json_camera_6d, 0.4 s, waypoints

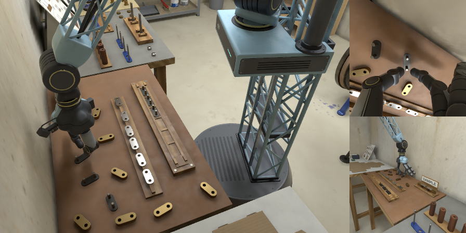R -279 89 835, -4 71 70, -75 -48 45, 14, tips 0 -21 175, 30 121 160, 0 16 177, -30 119 162. Camera 672, -1 -74 -67
{"arm": {"position": [-0.279, 0.089, 0.835], "rotation": [-0.658, 0.513, -0.552, -0.752, -0.482, 0.448], "gripper": 0.014, "thumb": [0.000, -0.021, 0.175], "index": [0.030, 0.121, 0.160], "middle": [0.000, 0.016, 0.177], "ring": [-0.030, 0.119, 0.162]}}

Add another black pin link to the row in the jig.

{"arm": {"position": [-0.279, 0.100, 0.845], "rotation": [-0.658, 0.511, -0.553, -0.752, -0.483, 0.448], "gripper": 0.016, "thumb": [0.000, -0.021, 0.176], "index": [0.030, 0.126, 0.156], "middle": [0.000, 0.019, 0.178], "ring": [-0.030, 0.124, 0.157]}}
